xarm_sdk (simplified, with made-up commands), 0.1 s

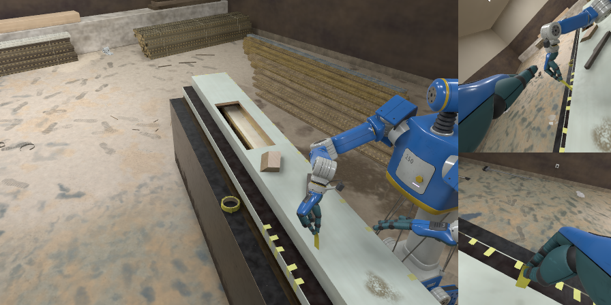R 636 108 872, -19 42 -89, 98 -1 -21, 0, tips 15 39 124, 18 51 126, 6 45 63. L 519 378 1021, 17 -20 -97, -62 74 -26, 31, tips 63 -99 77, 26 -141 100, 4 -148 107. Base. Camera 1220 878 1786, -28 -80 -54, -94 33 0
right.set_servo_cartesian([636.1, 108.5, 872.2, -166.6, -24.2, 83.8])
right.set_gripper_position(0)
right.move_thumb(15.4, 39.4, 124.4)
right.move_index(17.5, 51.1, 125.6)
right.move_middle(6.1, 44.8, 63.1)
left.set_servo_cartesian([518.6, 378.5, 1020.9, -164.9, 0.2, -139.9])
left.set_gripper_position(271)
left.move_thumb(63.3, -99.0, 76.8)
left.move_index(26.0, -141.4, 99.8)
left.move_middle(3.9, -147.9, 107.2)
base.move(0.0, 0.0, 0.0)

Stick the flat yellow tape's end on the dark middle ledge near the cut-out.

right.move_thumb(17.4, 50.5, 120.4)
right.move_index(18.5, 40.0, 120.7)
right.move_middle(6.1, 44.8, 63.0)
left.set_servo_cartesian([518.6, 378.6, 1021.1, -164.9, 0.2, -139.9])
left.set_gripper_position(212)
left.move_thumb(58.3, -97.0, 81.8)
left.move_index(28.0, -135.4, 105.8)
left.move_middle(3.9, -129.9, 118.2)
base.move(0.0, -0.2, 0.0)
